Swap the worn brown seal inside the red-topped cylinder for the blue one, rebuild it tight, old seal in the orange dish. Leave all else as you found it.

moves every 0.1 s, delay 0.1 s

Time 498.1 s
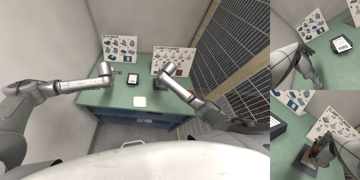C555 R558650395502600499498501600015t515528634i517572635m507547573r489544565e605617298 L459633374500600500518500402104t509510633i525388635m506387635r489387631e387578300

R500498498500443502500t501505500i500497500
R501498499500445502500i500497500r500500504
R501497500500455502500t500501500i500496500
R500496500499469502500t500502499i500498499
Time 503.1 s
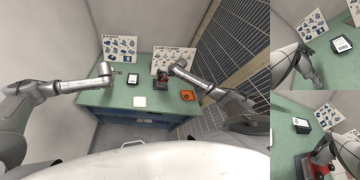C555 R558650395500600499442501581009t516533634i517569635m507547578r489543569e624596303 L459633374500600500518500402104t509510633i525388635m506387635r489387631e387578300

R498498499501557499500t501516495i502483494m500500497r500500497
R498498500501558499500t501516495i503483495m500500497r500500497
R498498500501558499500t501516495m500500497r500500497
R498498500500557498500t501517495i502485495m500500497r500501497
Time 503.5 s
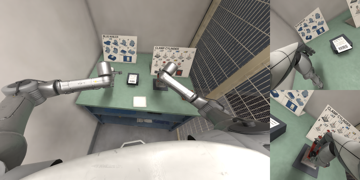C555 R559650395498600499521501598009t516532634i517568635m507547574r490543566e609614299 L459633374500600500518500402104t509510633i525388635m506387635r489387631e387578300

R498498500500556498500t501513497i501489497r500500498e438511524
R498498499500546498500t500505499i500496499m500500501r500500501
R498498499500531498500t500501500i500501500
R499498499500507498500t500500499r500500502
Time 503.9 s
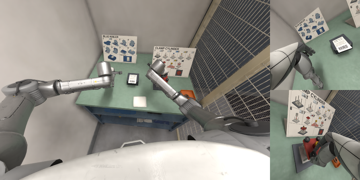C555 R559650395498600500580501560010t515531634i516569635m507547573r490544564e586621305 L459634374500600500518500402104t509510633i525388635m506387635r489387631e388578300

R499498499500483499500t500499500i501500500
R501499499499462499500i501500500
R501499499499449500500t499497500i500502500e554488485
R501499498500444500500
